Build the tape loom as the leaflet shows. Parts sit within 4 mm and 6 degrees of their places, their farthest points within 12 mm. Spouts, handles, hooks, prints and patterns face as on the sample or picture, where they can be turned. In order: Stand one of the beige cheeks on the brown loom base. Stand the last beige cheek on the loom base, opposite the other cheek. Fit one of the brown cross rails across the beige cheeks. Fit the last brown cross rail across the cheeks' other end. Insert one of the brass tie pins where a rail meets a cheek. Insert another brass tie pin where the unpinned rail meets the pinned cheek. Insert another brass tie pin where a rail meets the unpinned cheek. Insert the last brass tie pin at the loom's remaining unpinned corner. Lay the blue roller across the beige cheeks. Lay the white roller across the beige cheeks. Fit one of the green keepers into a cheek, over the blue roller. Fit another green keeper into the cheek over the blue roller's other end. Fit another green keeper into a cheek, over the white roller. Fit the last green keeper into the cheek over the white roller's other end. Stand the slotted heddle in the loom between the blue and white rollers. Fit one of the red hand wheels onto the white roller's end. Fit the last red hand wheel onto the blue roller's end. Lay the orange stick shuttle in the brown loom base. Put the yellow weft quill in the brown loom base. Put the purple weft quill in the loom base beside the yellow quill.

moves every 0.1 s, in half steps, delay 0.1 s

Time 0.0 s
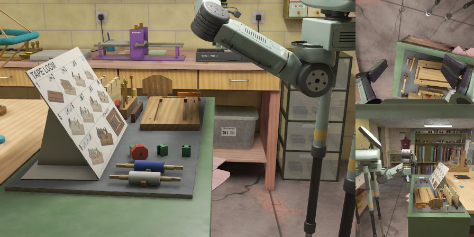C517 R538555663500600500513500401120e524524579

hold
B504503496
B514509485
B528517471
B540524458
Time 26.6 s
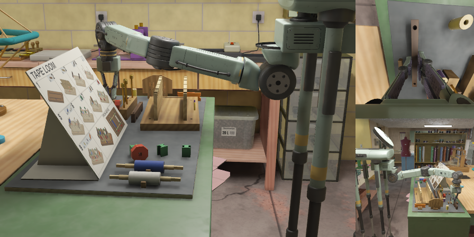C517 R432599656500600500600500496012e488548586

R503460500500504500500
R506438499500512500500
R511426498500520500500
R517430498500530500500
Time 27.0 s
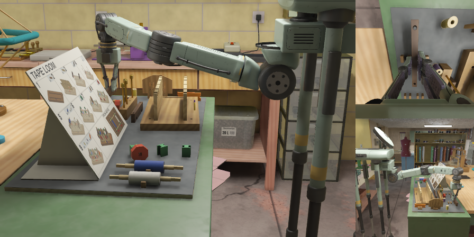C517 R433589656500600500600500490012e489544586

R522440494500536500500
R528446493500536500500
R535450493500538500500
R542454491500538500500
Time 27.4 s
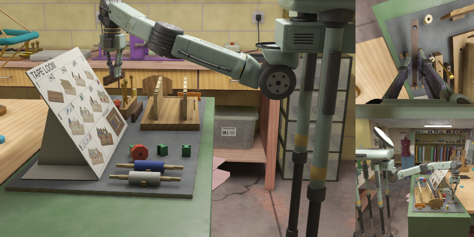C517 R438576655500600500594500465012e491538585

R546460489500536500500
R548464489498536499500
R554468488500538497500
R556472489500538497500
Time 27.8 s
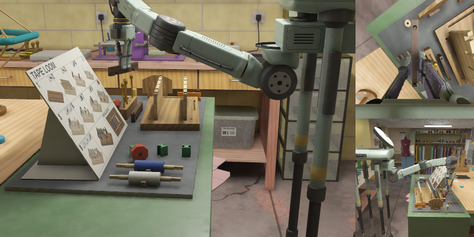C517 R448568653499600500581501441012e492533578

R557476487500538500500
R557480487500538500500
R558482486501538498500
R558484486500538497500
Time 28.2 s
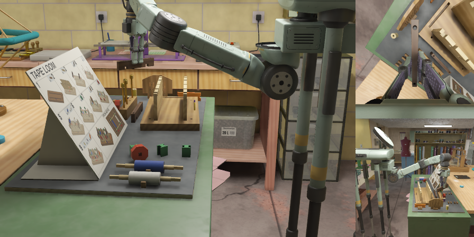C517 R461563650499600501561501420012e492530571

R560486487498538499500
R561488488498536499500
R560490487500536500500
R560492487501538498500
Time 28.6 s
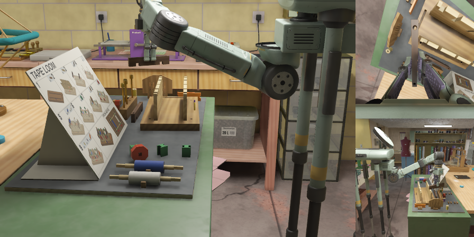C517 R474560647499600500536501407012e493529565

R560496487500538497500
R560500487498538499500
R562510487498534499500
R560522487500526497500
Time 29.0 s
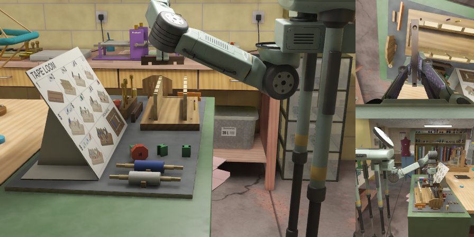C517 R487559644499600501509501400012e493530560

R546532489500518497500
R525536494
R508530499500502500500
R502520501
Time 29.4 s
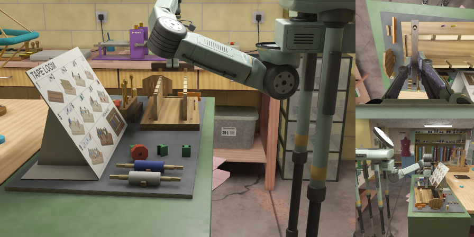C517 R495566642500600500498500400012e492533557

R500510500
hold
hold
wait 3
R499504502500500497500
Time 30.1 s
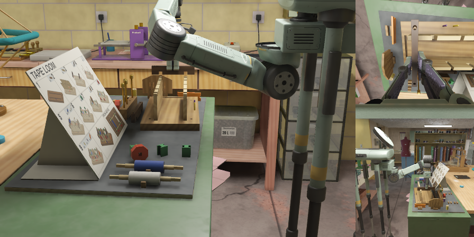C517 R495568642500600500498500400012e492535556

R499508502501500496500
R499512502
R500512500
R500514500
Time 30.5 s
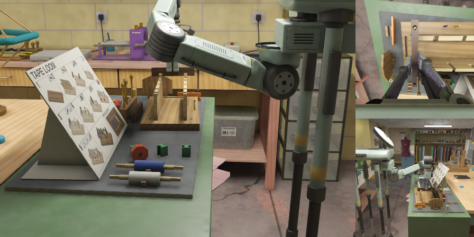C517 R494570643502600501498501400012e491536556

R500514500
R500514500
R500518500
R500522500
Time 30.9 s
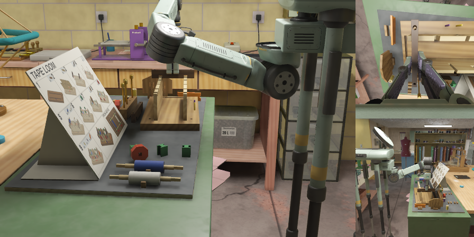C517 R495572643501600501498501400012e491537556

R500524500
hold
hold
hold
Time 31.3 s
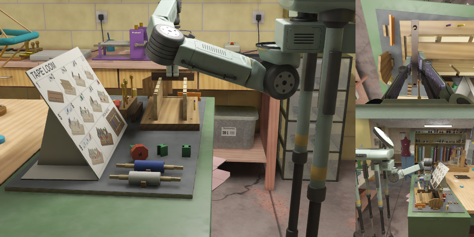C517 R494574643501600501498501400012e491538555

R500516500
R502524501
R502532501499500502500
R503540500498500503500
R504538501
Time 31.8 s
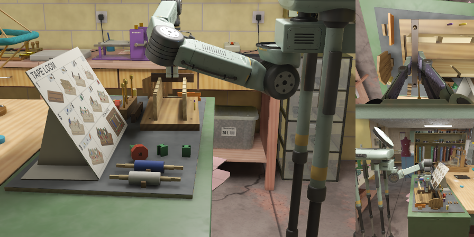C517 R494576643500600501498501400012e490539555

R504534501
R504528501
hold
hold
R510526500
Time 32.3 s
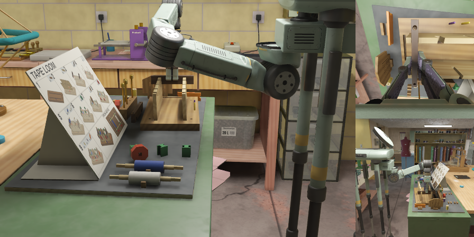C517 R494578643499600501498501400012e490540555

R513526500
hold
hold
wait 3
R504514501498500499500
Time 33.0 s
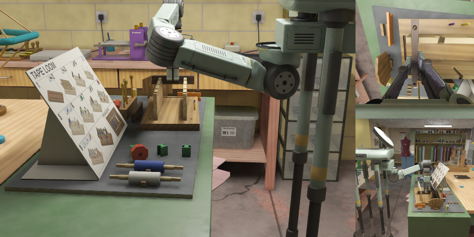C517 R495578643499600501499501400012e490540555

R500502500500500500513
R500500500
hold
hold
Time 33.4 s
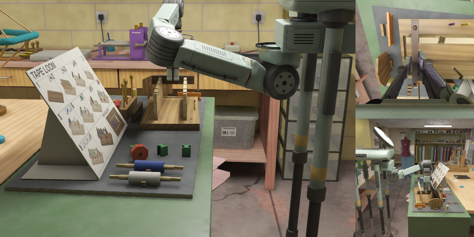C517 R495578643499600501498501400019e491539555

hold
hold
R500498500
R500486500
R498472499500498500500
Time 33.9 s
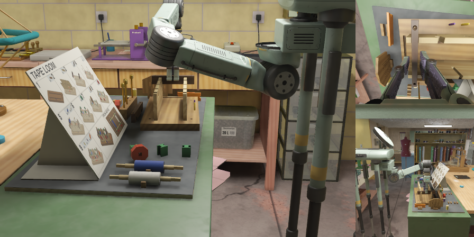C517 R495577643499600501499501400025e490539555

R493456492500490500500
R486450485500480500500
R478458476500472500500
R473474470500466500500
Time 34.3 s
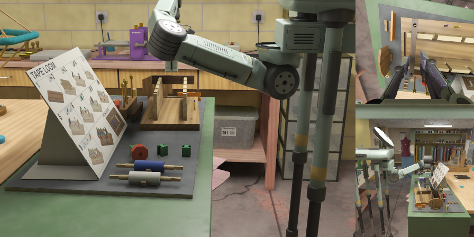C517 R493568640498600501508501400025e492535554

R468488466500462500500
R466496465500460500495
R465500464500460497500
R465502464500460497500
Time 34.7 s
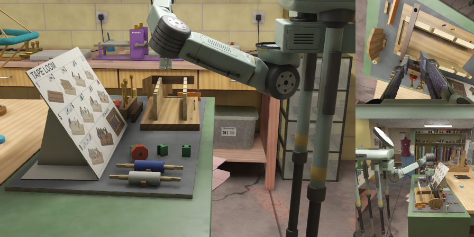C517 R486565633499600501535501406023e495532548

R465506464500460500500
R466508465499462502500
R468510466500462500500
R466512465500462500500
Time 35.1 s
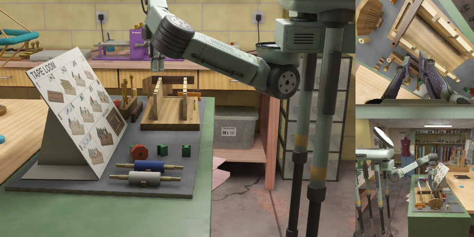C517 R479567626499600500561501420020e497531542

R467516463500462500500
R468518466500462500500
R471522469500462500500
R471526469500462500500
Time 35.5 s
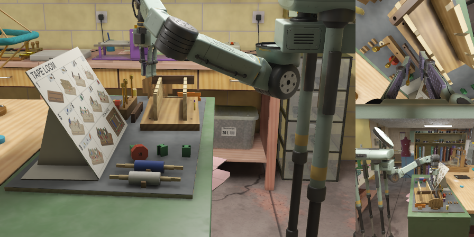C517 R472570618499600501581501441020e499532536

R473530472500462500500
R476534475498460499500
R480538477498460499500
R482542481500462500500
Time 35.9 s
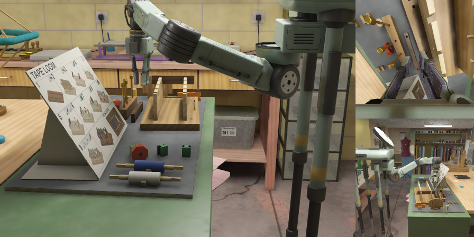C517 R466577612500600500594500466020e501533531

R486548485500464500500
R490552490500470500500
R495550494500482500500
R497542498502492501500
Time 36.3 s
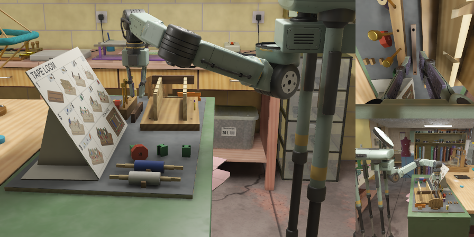C517 R464587610500600500599500490020e501536529

R498528499
R500514500500500500500
R500506500
hold
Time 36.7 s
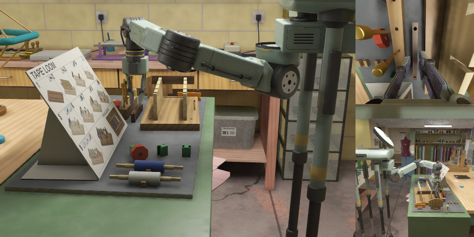C517 R463592609500600500600500492020e501538527

hold
hold
R501508498
R501516498
R500524500
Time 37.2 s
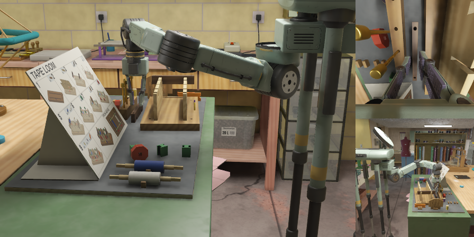C517 R463594609500600500600500492020e501539527

R500524500
R500522500
R500514500
hold
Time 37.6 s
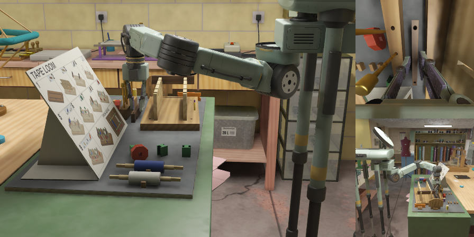C517 R463598609500600500600500492020e500541527

R500502500
R500500500500500500486
hold
hold
hold
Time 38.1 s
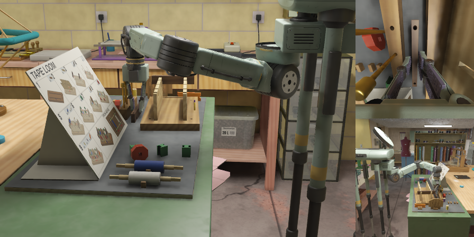C517 R463599609500600500600500492014e500541527

hold
hold
hold
hold
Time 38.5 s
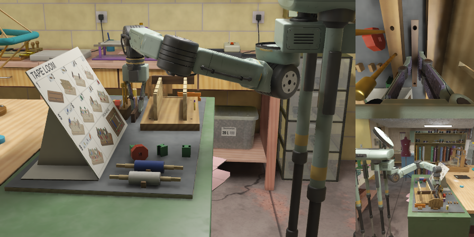C517 R463599609500600500600500492012e500541527

R500498500
R500486500
R500470500
R500442500
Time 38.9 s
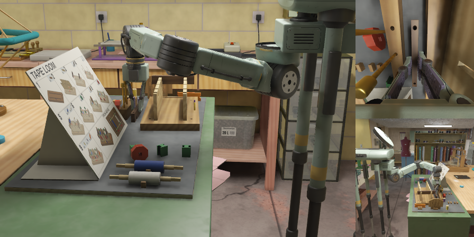C517 R463598609500600500600500492012e500541527

R501422498
R501418498500492500500
R501428498500484500500
R505444496498474499500
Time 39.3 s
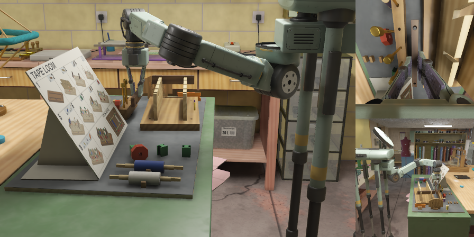C517 R464583609500600500600500494012e502534528

R506456495500466500500
R509460492500460500500e510486497
R511464488500460500500e505498494
R515468486498462499500
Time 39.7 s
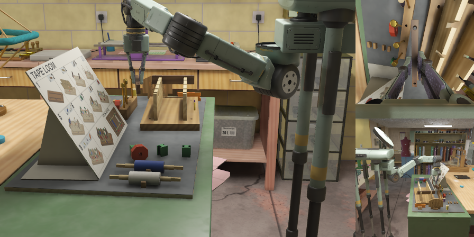C517 R465572608500600500598500517012e505528528

R518468483500462500500
R520470480500462500500
R524474478500460500500e519490482
R525480476498460499500e511506478
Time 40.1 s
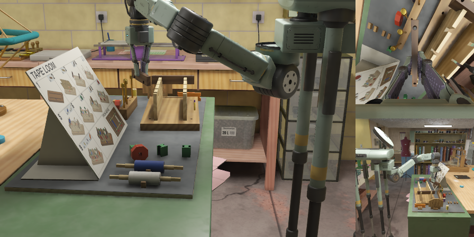C517 R469566604500600500590500544012e509525526

R526484475498462499500e517500478
R528486473500462500500
R529488474500462500500
R529490474500460500500e519504474
